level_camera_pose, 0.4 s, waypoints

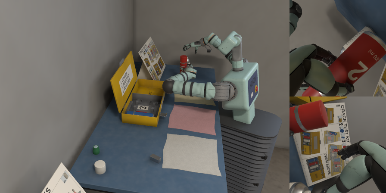R 368 707 2001, -27 81 51, -96 -27 -8, 81, tips 13 -10 103, 18 89 104, 3 90 106. L 313 798 1902, -58 11 81, -81 1 -58, 45, tips 14 -12 104, 17 -70 107, 3 -69 105. Base. Camera 946, 1 49 87, 100 -2 0
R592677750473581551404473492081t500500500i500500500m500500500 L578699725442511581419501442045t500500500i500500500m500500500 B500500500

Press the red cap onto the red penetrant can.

R595679752460568562408472472081t500501500m500499500 L568692711439526575424505436030t498470492i501510499m501520494
